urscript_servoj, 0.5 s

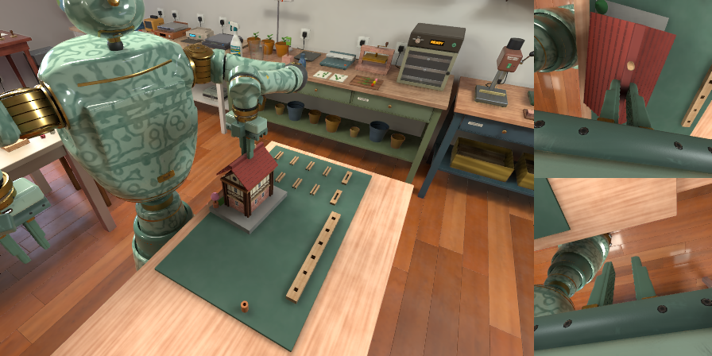R joints 122 76 -99 120 148 -126 75, 374 -360 277, -1 0 -100, 24 -97 0, 24. L joints 86 45 -70 129 141 -132 -131, 361 171 215, 0 0 -100, 99 15 0, 10. Torso joints 354. Base. Camera 894 -297 710, -53 55 -64, 72 70 1
servoj([2.1256, 1.3240, -1.7268, 2.0863, 2.5899, -2.2020, 1.3097]) # right
rq_move(200) # right
servoj([1.4970, 0.7868, -1.2195, 2.2468, 2.4536, -2.3005, -2.2779]) # left
rq_move(231) # left
set_torso([0.354])
set_base([0.000, 0.000, 0.0000])

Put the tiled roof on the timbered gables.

servoj([1.4803, 0.7830, -1.2264, 2.2510, 2.4238, -2.2974, -2.2679]) # left
rq_move(255) # left
set_base([0.000, 0.000, -0.0001])
